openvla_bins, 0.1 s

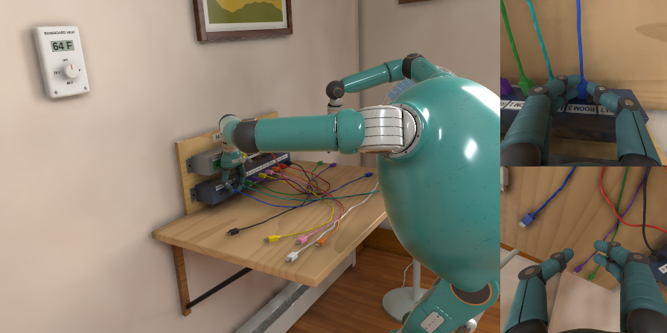R 337 -74 1718, 6 92 39, -100 7 -2, 29, tips 0 -24 146, 12 23 147, -12 23 146. L -58 76 1506, 4 91 41, -64 34 -69, 8, tips 0 12 145, 12 -12 146, -12 -15 147. Base. Camera 553, -9 -96 -27

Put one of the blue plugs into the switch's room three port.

128 128 128 128 128 128 60 128 128 128 128 128 128 128 128 128 128 128 128 128 128 128 44 128 134 129 128 123 129 128 123 129 128 128 128
